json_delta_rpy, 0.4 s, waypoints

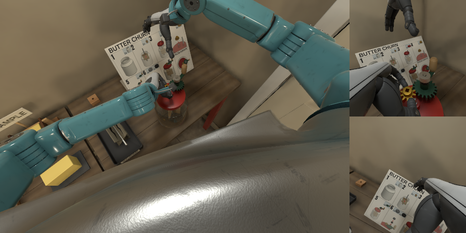R 531 -128 348, -8 25 -96, 97 26 -1, 96, tips 16 -37 106, 21 129 107, 4 131 108. L 414 -121 240, 3 -56 -83, -100 -6 0, 17, tips 17 -24 107, 17 -67 108, 6 -45 63. Base. Camera 80 -21 735, 39 -15 -91, -36 -93 0

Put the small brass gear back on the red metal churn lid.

{"right": {"position": {"x": -0.1, "y": -0.3, "z": 0.1}, "thumb": {"thumb_x": -0.4, "thumb_y": 0.2, "thumb_z": -0.4}, "index": {"index_x": -0.1, "index_y": -0.5, "index_z": 0.1}, "middle": {"middle_x": -0.1, "middle_y": -0.1, "middle_z": -0.3}}, "left": {"position": {"x": -3.4, "y": -12.3, "z": -8.1}, "rotation": {"roll": 1.3, "pitch": 0.1, "yaw": 2.0}, "grip": 0.01, "thumb": {"thumb_x": 0.4, "thumb_y": -7.5, "thumb_z": -3.3}, "index": {"index_x": 1.8, "index_y": 9.4, "index_z": -4.3}, "middle": {"middle_x": 0.0, "middle_y": 0.2, "middle_z": 0.2}}, "base": {"forward": 0.0, "left": -0.2, "turn_left": 0.0}}
